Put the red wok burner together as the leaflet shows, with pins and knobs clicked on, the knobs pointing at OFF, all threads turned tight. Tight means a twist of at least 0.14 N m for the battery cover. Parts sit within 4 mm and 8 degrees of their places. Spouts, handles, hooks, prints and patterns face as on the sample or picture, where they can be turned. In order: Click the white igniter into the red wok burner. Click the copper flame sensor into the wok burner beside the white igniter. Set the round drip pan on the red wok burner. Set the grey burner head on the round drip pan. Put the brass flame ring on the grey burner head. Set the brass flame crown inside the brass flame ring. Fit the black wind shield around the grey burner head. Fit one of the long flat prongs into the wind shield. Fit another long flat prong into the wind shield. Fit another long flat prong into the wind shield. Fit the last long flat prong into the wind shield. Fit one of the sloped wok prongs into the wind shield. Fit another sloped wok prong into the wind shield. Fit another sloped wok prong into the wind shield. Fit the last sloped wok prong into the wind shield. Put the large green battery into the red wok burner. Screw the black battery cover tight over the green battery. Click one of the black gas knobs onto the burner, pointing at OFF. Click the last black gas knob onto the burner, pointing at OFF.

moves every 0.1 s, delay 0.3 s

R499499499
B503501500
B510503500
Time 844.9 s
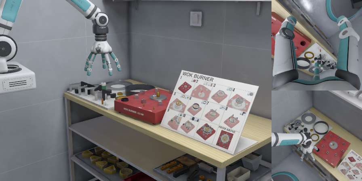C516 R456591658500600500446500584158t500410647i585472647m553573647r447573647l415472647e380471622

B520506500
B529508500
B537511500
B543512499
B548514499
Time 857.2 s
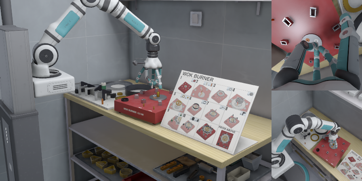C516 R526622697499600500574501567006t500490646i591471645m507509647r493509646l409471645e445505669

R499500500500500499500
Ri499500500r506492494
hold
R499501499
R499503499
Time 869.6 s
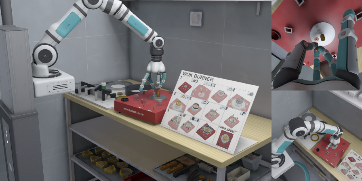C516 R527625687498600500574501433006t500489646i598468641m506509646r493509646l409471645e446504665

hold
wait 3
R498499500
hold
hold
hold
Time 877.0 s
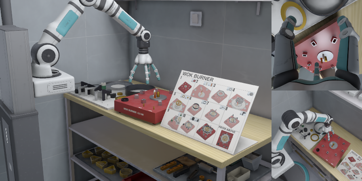C516 R508619728500600500575500434158t500410647i586472647m553573647r447572647l415472647e436501681

R473500556
R473499556501499500500
R473499556
R473499556
R473499557501499500500
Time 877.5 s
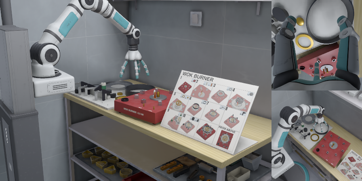C516 R494619759501600499576499435158t500410647i586472647m553573647r447572647l415472647e431507695

R473499556
R473500556
R474503555
R475512553501499500500
R478521547
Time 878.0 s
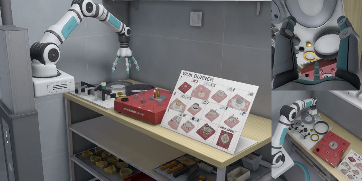C516 R479619790501600499577499436158t500410647i586472647m553573647r447572647l415472647e427519711

R484528534
R490531520
R495527508
R498519502
R500509499
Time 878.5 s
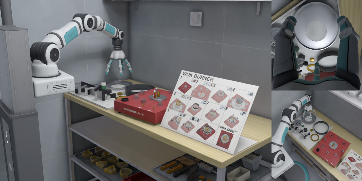C516 R469629812501600499577499437158t500410647i586472647m553573647r447572647l415472647e425537723

hold
hold
hold
hold
hold
R500498498
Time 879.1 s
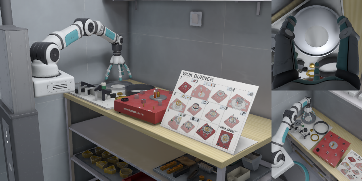C516 R469637814501600500577500437158t500410647i586472647m553573647r447572647l415472647e425543726

hold
R500498498
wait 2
R499504498
R499510498
R499517499500499501500
R499521499
R500523498500500500500
R500520498
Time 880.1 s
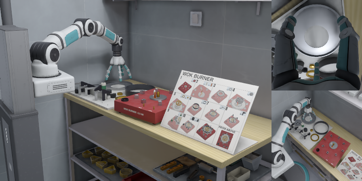C516 R469640813500600500577500437158t500410647i586472647m553573647r447572647l415472647e425546726

R499516499
R499511499
R500505498
R500501498
hold
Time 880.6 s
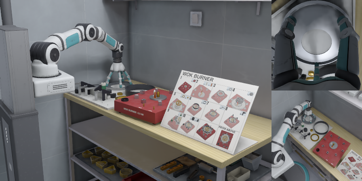C516 R468651813500600500578500437158t500410647i586472647m553573647r447572647l415472647e426552728

hold
Rm500500499r500501499
Rt500493496i507498496m504506496r496506496l493498496
Rt500488493m506508495r494508495
Rt500488493i507498496r494508495l493498496
Rt500494497i506498496m505506496r495506496l494498496
Ri509497495m506508495r494507495l491497495
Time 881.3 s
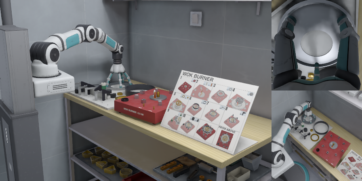C516 R469652813500600500578500437158t500407645i588471645m554575645r446575645l412471645e426552728

Rt500495499
hold
hold
hold
hold
R499489499
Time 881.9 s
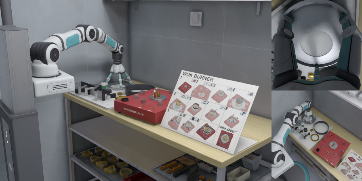C516 R469652813500600500578500437158t500405645i590471644m555576645r445576644l410471644e426552728

R499478499
R500464499
R501454497
R504445490
R508442481
R517452466
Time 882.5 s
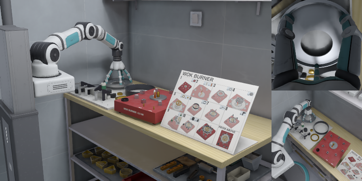C516 R468644814500600500578500437158t500405645i590471644m555576645r445576644l410471644e426547727

R524468452
R529483443
R529491441
R529496441
R530498441499499500500
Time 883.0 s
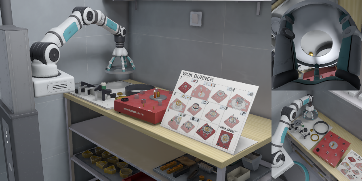C516 R477619797500600500578500437158t500405645i590471644m555576645r445576644l410471644e427521712

R530498440
R530498440
R530498440500500500500
R529498440
R530498441
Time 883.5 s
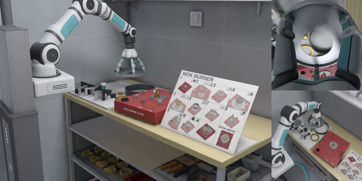C516 R493618765500600500578500438158t500405645i590471644m555576645r445576644l410471644e432509696

R530498441
R530498441
R529498440
R530498440
R530499441500499500500
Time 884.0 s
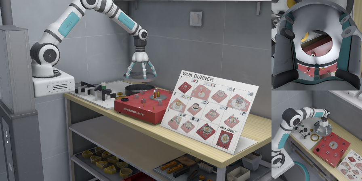C516 R510619734500600500579500438158t500405645i590471644m555576645r445576644l410471644e438504682

R529501442
R527505445
R521515457
R513523473
R506523488
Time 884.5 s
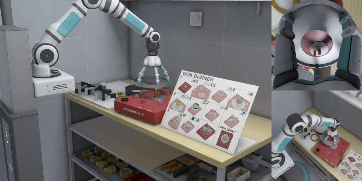C516 R526619702499600501579501439158t500405645i590471644m555576645r445576644l410471644e445505670

R501518496
R499509500
R499502500
hold
hold
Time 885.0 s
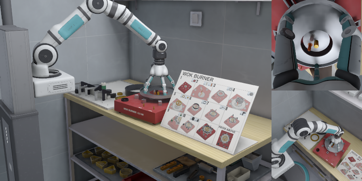C516 R531630692499600500579501439158t500405645i590471644m555576645r445577644l410471644e451510668

hold
hold
R498498501
hold
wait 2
R499500499
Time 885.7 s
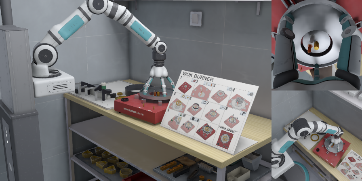C516 R531631692500600500579501439158t500405645i590471644m555576645r445577644l410471644e451510668

R499502499
R499504499
R499504499
R499504499
R499503499
R499503500
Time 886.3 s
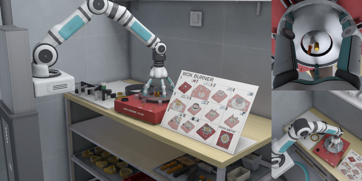C516 R531633692500600500579501439158t500405645i590471644m555576645r445577644l410471644e451511668

R500504500
R500504500
R499504499
R499503499
hold
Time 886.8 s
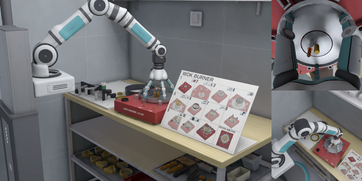C516 R531636692500600500579501439158t500405645i590471644m555576645r445577644l410471644e453512669

hold
Rt500498498i494502502m498497500r502496501l506502502
Rt500495497i493502503m499497501r503496502l507502503
hold
R499500499t500497498m499499501
Rt500497498
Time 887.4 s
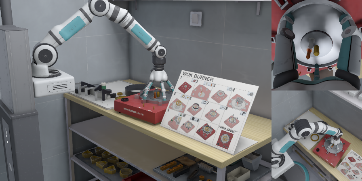C516 R531637692500600500579500439158t500405644i589471644m555575644r445576644l411471644e453513669

R498500500500500500500i499500500m499499500r501499500
Rm499498500
Rt500497498r500499500
Rr502497501
Rl501501500
hold
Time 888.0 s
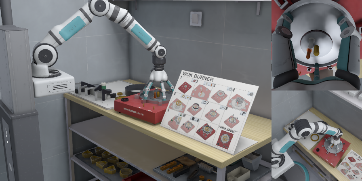C516 R531637692500600500579500439158t500404643i585472646m553572645r448572646l415472646e453512669

hold
R499491500t500511504i495502501m496495502r503496501l505501501
R499481500t500515504i491503501m494492502r505493501l508502501
R499468500t500517503i489504500m492490501r506491500l510503500
R495461503t500513501i489504500m492490500r507491500l511504500
R481466518500501500500t500509500i490503500m493491500r507491500l510504500
R466477534t500506500i490503500m494492500r507491500l510503500
R457487543500502500500t500505500i495501500m497496500r503496500l505501500
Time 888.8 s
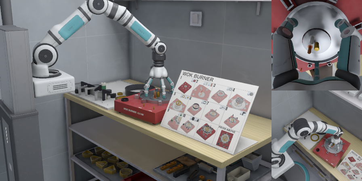C516 R531627693500600500579500439143t500419646i575476647m546564647r454563647l424475647e448507668

R455494545500502500500t500505500i495501500m497496500r503496500l505501500
R455498545500502500500t500507500i497501500l504501500
R455499545500503501500t500501500i491503500m495493500r505493500l509503500
R454499545501503501500t500498500i499501500m500499500r500499500l501501500
R454499546501502500500t500501500m500500499l500501500
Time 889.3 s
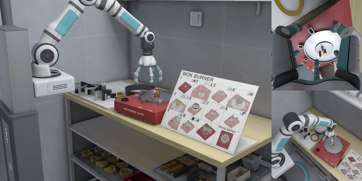C516 R511619713501600500577499437121t500430647i565479646m540555647r461555647l435479647e434498675

R454500545500502500500t500502500i500500501m499500500r499500500l501500500
R455499545500502501500t500504500i501499500m500501500r499501500l499500500
R455499545501502501500r500501500
R455499545501502500500t500502500m501501500
R455499545501502500500
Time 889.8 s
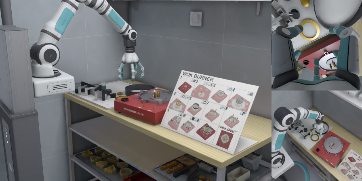C516 R487619738501600499574499433115t500432647i562480647m538552646r462552647l439480647e424496684

R455499545501502501500
R455499544501503501500
R455499545
R455500545500502500500
R455501544500502500500
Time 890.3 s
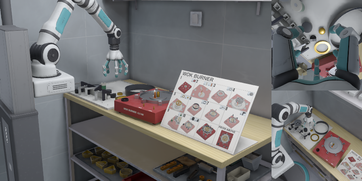C516 R462619763500600500571500430115t500434647i562479647m538553647r462553647l438480647e415498694

R456505543501502500500
R459510541501502501500
R467519532501502501500
R477525522501502500500
R488523511
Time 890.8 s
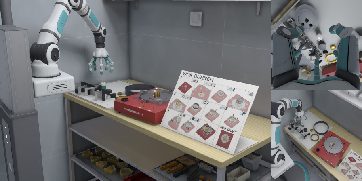C516 R440620785501600499569499427115t500434647i562479647m538553647r462553647l438480647e409503705

R495518503
R499509499
R500502499
R500499499
hold
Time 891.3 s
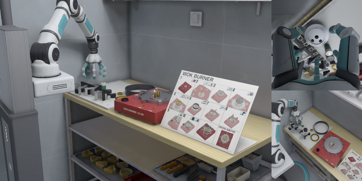C516 R429632796500600500567499425115t500434647i562479647m538553647r462553647l438480647e406512715

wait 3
R500498497
hold
hold
R500499499
hold
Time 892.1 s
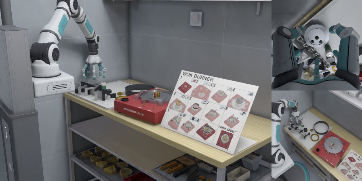C516 R430632796500600500567500426115t500435647i562479647m538553647r462553647l438480647e406512715

R500503499
R500509499
R500517499500499501500
R499523499
R500526499500500500500
R499527498
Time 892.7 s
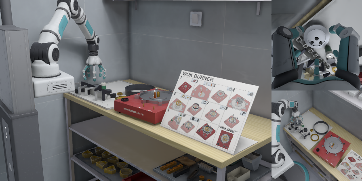C516 R430636796500600500567500426115t500434647i562479647m538553647r462553647l438480647e407514717

R499523498
R500517498
R500511499
hold
hold
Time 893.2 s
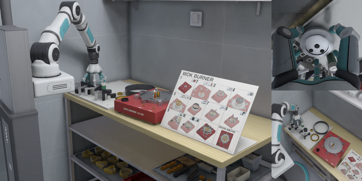C516 R430650796500600499567500426115t500434647i562479647m538553647r462553647l438480647e408521721

hold
Rt500504500i497501500m498497500r502497500l504501500
Rt500505500i495502500m497496500r503496500l505501500
Rm497496500
Ri495502500m497496500r503496500l505501500
Rt500502500i495502500m497496500r503496500l505502500
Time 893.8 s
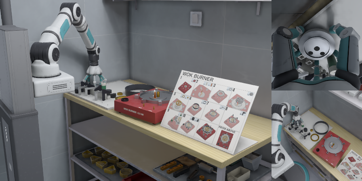C516 R430651796500600500567500426112t500436647i561480647m537552646r462552647l439481647e408522722

Ri495502500m500499500r500499500l501500500
Rt500504500i501500500
Rt500503500i496501500m497496500r503496500l504502500
Rt500508500i488504499m492489499r508489499l513504499
Rt500513498i480506497m487483497r513483497l520507497
Rt500514498i479507497m487482497r513482497l521507497
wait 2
R500489499
R500478499
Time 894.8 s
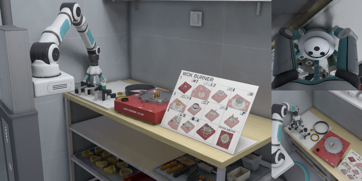C516 R430651796500600500567500426101t500442646i555482646m534547646r466548647l444482646e408522722

R500464498
R500454497
R504444494500504500500
R511441488500508500500
R525453473500514500500
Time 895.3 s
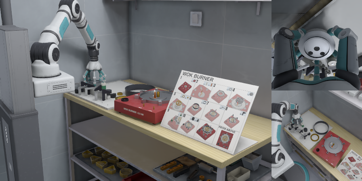C516 R430638796500600500567500426101t500442646i555482646m534547646r466548647l444482646e407514717

R538470460500519500500
R545485453500521500500
R546493452500521500500
R546497451499521500500
R546498451499522500500
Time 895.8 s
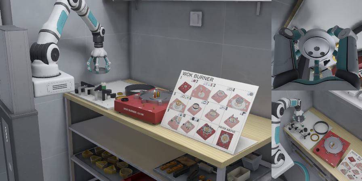C516 R445618781500600501544501410101t500442646i555482646m534547646r466548647l444482646e410501701

R546498451500522499500
R546499451500521499500m486484497l520508497
R547498451500521500500
R547498451499521500500
R546499450499521499500
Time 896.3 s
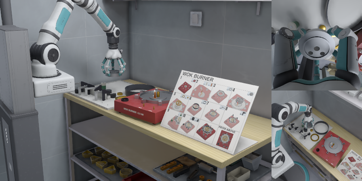C516 R470617755500600501506501400101t500442646i555482646m534547646r466548647l444482646e418496689

R546499451500521499500
R546498451500521499500
R546498451499522500500
R546499451499522500500
R547499452500521499500
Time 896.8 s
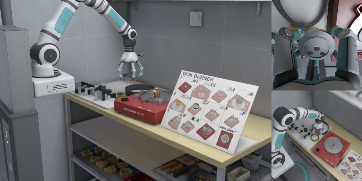C516 R495617729500600501466501406101t500442646i555482647m534548646r465548647l444482646e428496679

R546499452500521499500
R544500453500520500500
R538502458500517500500
R532504466499513499500
R521507478499508499500
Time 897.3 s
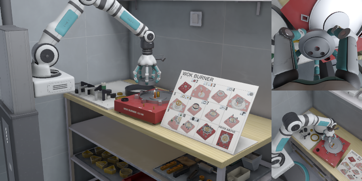C516 R520618703499600501432500427101t500442646i555482647m534548646r465548647l444482646e440501670

R511509487
R504506494
hold
hold
hold
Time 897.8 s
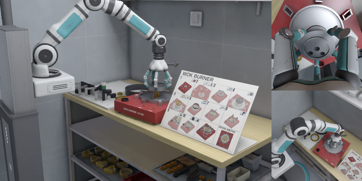C516 R531622692500600500423500437101t500442646i555482647m534548646r465548647l444482646e447506667

hold
R499499501
hold
hold
hold
R499499500
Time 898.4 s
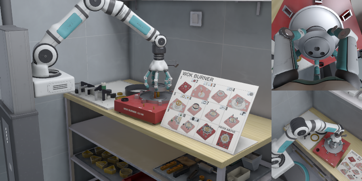C516 R531622692500600500423500436101t500442646i555482647m534548646r465548647l444482646e447506667

R499502500
R499504500i481507497l520509497
R499504499
R499503499
R499503499
R499504499
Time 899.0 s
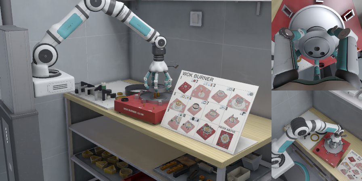C516 R531624692500600500423500436101t500442646i555482646m534548646r465548647l444482646e448507668

R500504499
R500503499
R499503500
R499504500
R499504500
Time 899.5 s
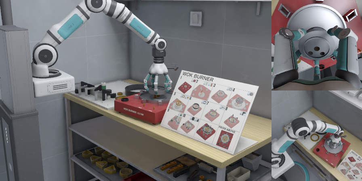C516 R531627692500600500423500436101t500442646i555482646m534548646r465548647l444482646e449508668

R499503499
R499503499
R499504499
R500504499
R499503500
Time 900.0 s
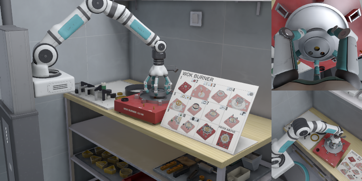C516 R531630692500600500423500436101t500442646i555482646m534548646r465548647l444482646e450509668

R499503500
R499504499
R500504499
R500502499
R499500500
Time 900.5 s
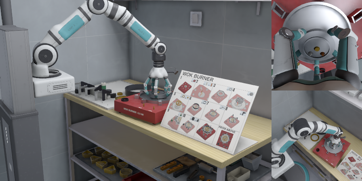C516 R531633692500600500423500436101t500442646i555482646m534548646r465548647l444482646e451511669

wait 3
R499500499t500508499i488505499m492490499r508489499l512506499
Rt500501500i498501500m499498500r501498500l502501500
Rt500499500i501500500m500501500r500501500l499500500
hold
Rt500499500i501500500m500501500r500501500
Rt500499500m501501500r499500500l499500500
Rt500496500i504499500m502503500r497503500l496499500
Rt500495500i505498500m503504500r496504500l495498500
Rt500496500i504498500m502502500r498503500l496499500
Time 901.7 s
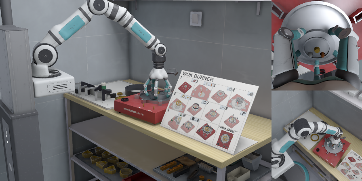C516 R531634692500600500423500436106t500439646i558482647m536550646r464550647l442481646e452511669

Ri502499500r500501500l499499500
hold
Rr500499500
Rr500499500
hold
R499497499
R499492499
R499485499
R500480500
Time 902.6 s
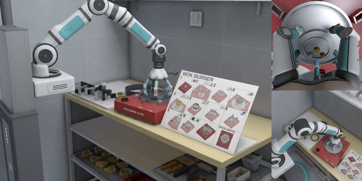C516 R531634692500600500423500436114t500435646i562480647m538552646r462552647l438480646e452511669

R500478500
R499481500
R499487499
hold
hold
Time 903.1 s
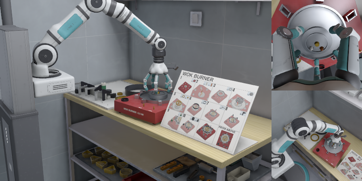C516 R531624692500600500423500436114t500435646i562480647m538552646r462552647l438480646e448507668

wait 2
Ri501500500m501500500l499500500
Rt500494501i512496500m504505501r497505501l488497500
Rt500485502i526492497m509512502r492512502l474492497
Rt500482501i536488492m512517500r487517500l464488492
Rt500485500i540487483m511516499r488516499l466489488
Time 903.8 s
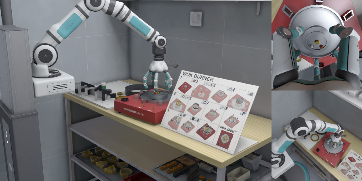C516 R531623692500600500423500436116t500434647i564479647m539553647r461553647l436479647e448507667

Rt500488498l477492488
Rt500493499i516495489l487496491
Rm501501500l491497493
hold
R498497501500499500500t500506500m498497500r502497500l496499497
